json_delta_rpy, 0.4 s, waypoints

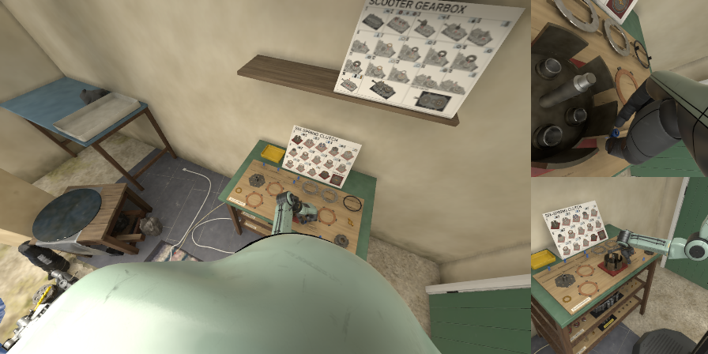R 498 -26 42, -24 -26 -94, 74 -67 0, 9, tips 20 37 149, 21 76 151, 8 52 90, -13 48 80. Base. Camera 52 20 986, 53 25 -81, 43 -90 0

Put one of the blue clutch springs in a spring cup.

{"arm": {"position": {"x": -0.4, "y": 0.0, "z": 0.1}, "grip": 0.00, "thumb": {"thumb_x": 0.0, "thumb_y": 6.0, "thumb_z": 0.0}, "index": {"index_x": 0.5, "index_y": -7.4, "index_z": 0.0}, "middle": {"middle_x": 0.0, "middle_y": 0.1, "middle_z": 0.2}, "ring": {"ring_x": 0.0, "ring_y": 0.0, "ring_z": -0.6}}}
